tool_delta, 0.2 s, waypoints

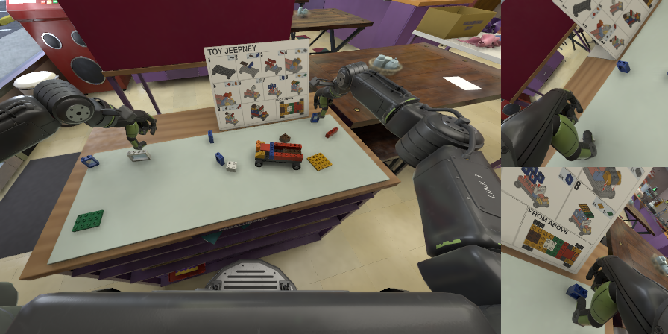R 286 423 623, 1 100 -1, -3 1 100, 22, tips 17 21 107, 17 73 107, 6 43 74, -10 40 66, -21 39 59. L -328 376 402, 0 100 0, -17 0 -99, 22, tips 17 -21 106, 16 -73 108, 7 -43 74, -10 -40 66, -21 -39 60. Base. Head 0 52. Camera 477, 0 79 61, 100 0 0

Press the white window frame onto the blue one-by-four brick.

R500500500500500500501t500500500i500500499m500500500r500500499l500500500 L447512506500500476501t500500500i499500500m500500500r500500500l500500500
